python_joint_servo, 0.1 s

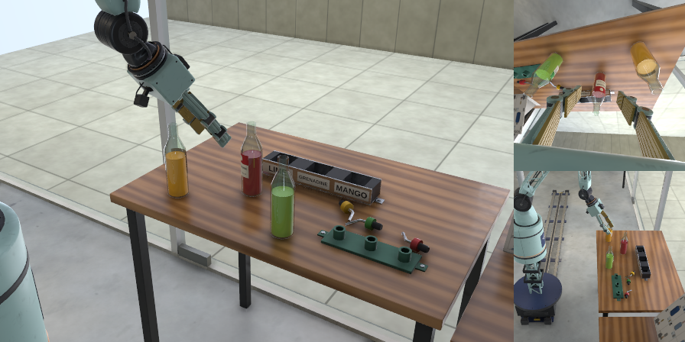R joints -5 34 144 23 -34 -2, 676 -23 220, 56 -18 -81, 29 96 -1, 92. Torso joints 220. Base. Camera -280 -826 747, 73 51 -46, 57 -82 -1
arm.servo_j([-0.081, 0.591, 2.522, 0.401, -0.602, -0.030])
arm.gripper.move(0.092)
torso.move(0.220)
base.move(0.000, 0.000, 0.000)

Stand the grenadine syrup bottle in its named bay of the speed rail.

arm.servo_j([-0.109, 0.676, 2.523, 0.413, -0.768, 0.037])
